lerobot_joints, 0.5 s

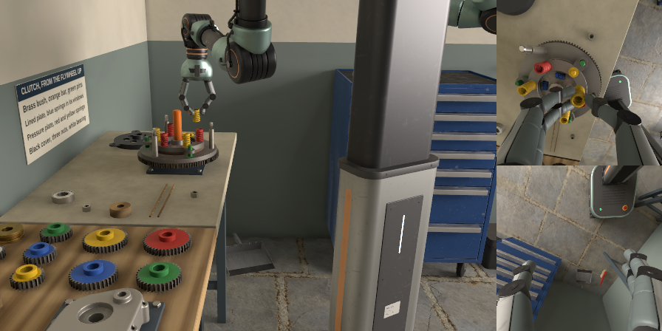R joints -23 51 133 46 -96 -58, 302 -340 227, 0 0 -100, 0 100 0, 126, tips 0 -75 146, 12 74 147, -12 74 147. L joints 9 -7 98 -9 -106 68, 461 205 163, 0 3 -100, -34 -94 -3, 12, tips 0 15 145, 12 -14 146, -12 -14 147. Torso joints 917. Base. Camera -804 709 455, 83 -45 -32, -47 -88 1
{"right_j1.pos": -22.7, "right_j2.pos": 50.7, "right_j3.pos": 132.5, "right_j4.pos": 45.7, "right_j5.pos": -96.3, "right_j6.pos": -58.3, "right_grip.pos": 100, "right_thumb_x.pos": 0.0, "right_thumb_y.pos": -74.9, "right_thumb_z.pos": 145.6, "right_index_x.pos": 11.5, "right_index_y.pos": 73.7, "right_index_z.pos": 146.7, "right_middle_x.pos": -11.5, "right_middle_y.pos": 73.7, "right_middle_z.pos": 146.7, "left_j1.pos": 8.7, "left_j2.pos": -7.2, "left_j3.pos": 97.9, "left_j4.pos": -9.4, "left_j5.pos": -106.2, "left_j6.pos": 68.5, "left_grip.pos": 10, "left_thumb_x.pos": 0.0, "left_thumb_y.pos": 15.3, "left_thumb_z.pos": 145.1, "left_index_x.pos": 11.5, "left_index_y.pos": -13.8, "left_index_z.pos": 146.4, "left_middle_x.pos": -11.5, "left_middle_y.pos": -13.9, "left_middle_z.pos": 146.7, "t1.pos": 917.2, "forward.pos": 0.0, "left.pos": 0.0, "turn_left.pos": 0.0}

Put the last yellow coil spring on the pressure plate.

{"right_j1.pos": -22.7, "right_j2.pos": 50.6, "right_j3.pos": 132.5, "right_j4.pos": 45.7, "right_j5.pos": -96.3, "right_j6.pos": -58.3, "right_grip.pos": 100, "right_thumb_x.pos": 0.0, "right_thumb_y.pos": -74.9, "right_thumb_z.pos": 145.6, "right_index_x.pos": 11.5, "right_index_y.pos": 73.6, "right_index_z.pos": 146.8, "right_middle_x.pos": -11.5, "right_middle_y.pos": 73.6, "right_middle_z.pos": 146.8, "left_j1.pos": 10.8, "left_j2.pos": -6.0, "left_j3.pos": 94.0, "left_j4.pos": -8.0, "left_j5.pos": -104.1, "left_j6.pos": 69.2, "left_grip.pos": 0, "left_thumb_x.pos": 0.0, "left_thumb_y.pos": 4.4, "left_thumb_z.pos": 141.1, "left_index_x.pos": 11.5, "left_index_y.pos": -5.9, "left_index_z.pos": 143.3, "left_middle_x.pos": -11.5, "left_middle_y.pos": -4.9, "left_middle_z.pos": 143.3, "t1.pos": 917.2, "forward.pos": 0.0, "left.pos": 0.0, "turn_left.pos": 0.0}
